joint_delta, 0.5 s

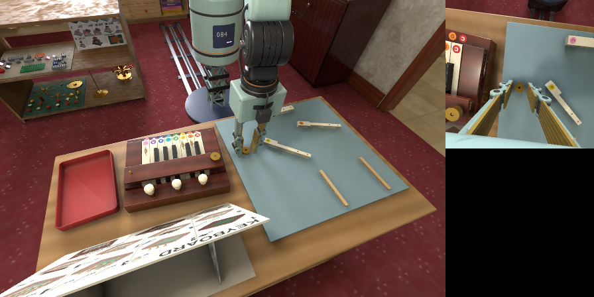R joints 12 56 91 0 34 -11, 869 -182 796, 0 0 -100, 2 100 0, 43. Torso joints 146. Camera 1247 -414 1332, -58 23 -78, 33 94 2

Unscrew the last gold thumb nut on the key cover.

R500485502500512500500
